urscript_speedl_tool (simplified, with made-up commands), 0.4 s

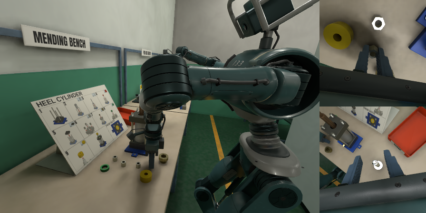R 21 114 929, -55 77 -33, -52 0 86, 46. L -12 411 532, 0 100 -1, -1 1 100, 17. Base. Camera 430, 2 30 95, 100 -5 0

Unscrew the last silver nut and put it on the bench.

right: speedl(in_tool([0.000, 0.000, 0.000, 0.00, 0.00, 0.00]), a=5)
right: rq_move(149)
left: speedl(in_tool([0.001, 0.001, 0.008, 0.00, 0.00, 0.00]), a=5)
left: rq_move(255)
set_base([0.000, 0.000, 0.000])
